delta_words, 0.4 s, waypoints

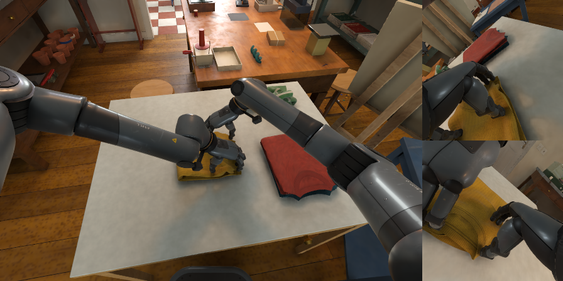R 32 583 471, 0 100 -2, -99 0 -12, 71, tips 17 3 124, 27 90 125, 6 90 124, -16 90 121. L 50 581 338, 0 100 -1, -98 0 -18, 70, tips 17 -3 124, 27 -90 125, 6 -90 125, -16 -90 121. Base. Head 0 52. Camera 1353, 0 79 62, 100 0 0

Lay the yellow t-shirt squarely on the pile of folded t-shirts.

R down 6 tipaway 0 close 1t500501500i500501500m500500500r500500500 L down 6 open 1t500500500i500501500m500500499r500500500 B500500500 E501500
